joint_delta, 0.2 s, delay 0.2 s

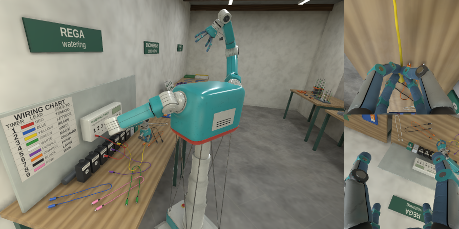R joints 132 64 -42 91 114 -115 -26, 287 -183 817, 57 28 -77, -26 95 15, 126, tips 0 -73 123, 72 0 123, 0 72 123, -72 0 123. L joints 36 56 -63 116 56 -68 -35, 366 223 98, 12 -19 -97, 17 97 -17, 6, tips 0 5 121, 9 0 121, 0 -14 124, -13 0 124. Torso joints 607. Base. Camera -656 778 777, 74 -57 -36, -59 -80 5

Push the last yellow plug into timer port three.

L494568583534543422733494t500488492i481500488m500527483r525500483 B500500500
